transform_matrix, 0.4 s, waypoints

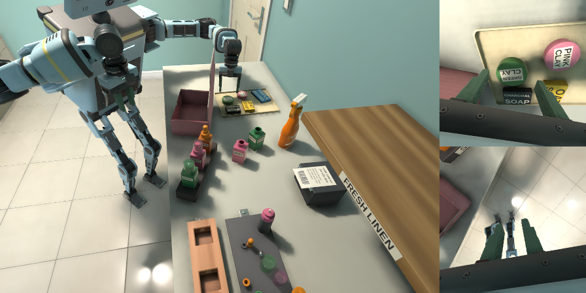R 460 -230 257, 0 0 -100, 0 -100 0, 30. L 531 318 66, 12 -21 -97, 87 49 0, 77. Base. Camera 1061 -605 735, -36 59 -72, 83 56 4
right matrix: 1.000 0.003 -0.001 0.460 0.003 -1.000 0.002 -0.230 -0.001 -0.002 -1.000 0.257; gripper: 0.030
left matrix: -0.476 0.871 0.119 0.531 0.845 0.491 -0.212 0.318 -0.243 0.000 -0.970 0.066; gripper: 0.077
base: 0.000 0.000 0.000

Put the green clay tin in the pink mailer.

right matrix: 1.000 0.003 -0.002 0.460 0.003 -1.000 0.002 -0.230 -0.002 -0.002 -1.000 0.257
left matrix: -0.473 0.872 0.124 0.541 0.845 0.489 -0.215 0.301 -0.248 0.003 -0.969 0.024
